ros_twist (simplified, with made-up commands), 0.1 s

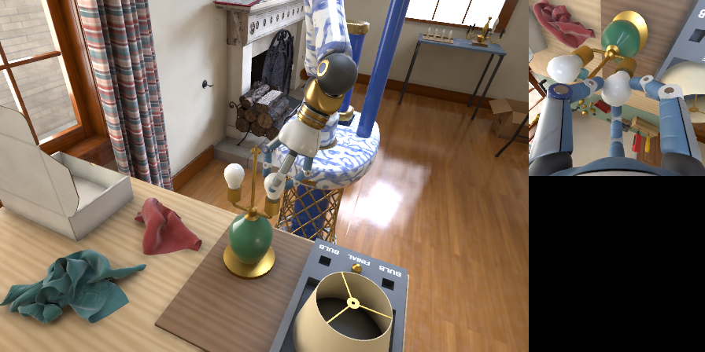R 498 26 291, 23 -29 -93, 39 90 -19, 41, tips 0 -29 146, 24 14 146, -25 14 146. Base. Camera 1039 202 704, -76 -29 -58, -40 91 7

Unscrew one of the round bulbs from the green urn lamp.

twist: {linear: {x: -0.001, y: -0.005, z: 0.003}, angular: {x: 0.00, y: 0.00, z: 0.23}}
gripper: {position: 0.027}
thumb: {thumb_x: 0.000, thumb_y: 0.000, thumb_z: 0.000}
index: {index_x: 0.000, index_y: 0.000, index_z: 0.000}
middle: {middle_x: 0.000, middle_y: 0.000, middle_z: 0.000}
cmd_vel: {linear: {x: 0.000, y: 0.000}, angular: {z: 0.00}}
